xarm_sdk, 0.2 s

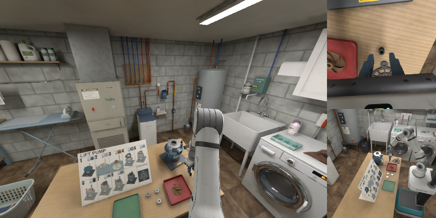R 479 -249 57, 0 0 -100, 24 -97 0, 34. Base. Camera 12 121 780, 87 -29 -39, -32 -95 0
arm.set_servo_cartesian([478.6, -248.8, 57.4, -180.0, -0.3, 14.1])
arm.set_gripper_position(261)
base.move(0.0, 0.0, 0.0)

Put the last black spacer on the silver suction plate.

arm.set_servo_cartesian([479.1, -248.9, 52.7, -180.0, -0.3, 14.1])
base.move(0.1, 0.1, 0.0)
